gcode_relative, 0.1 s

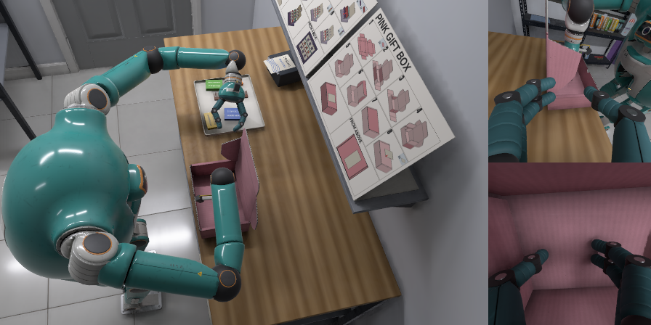R 408 -44 839, 0 1 -100, 2 100 1, 60, tips 0 -39 146, 12 38 147, -12 38 147. L 474 189 1006, -28 -88 -38, -96 23 17, 39, tips 0 29 146, 12 -28 147, -12 -28 146. Base. Camera 282 -591 2120, 16 49 -86, 97 -21 7

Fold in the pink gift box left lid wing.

T1 G91 G1 X0.0 Y0.0 Z0.0 A0.0 B0.0 C0.0 S44.7
T2 G91 G1 X0.4 Y-0.5 Z-0.2 A0.0 B0.0 C0.0 S39.2
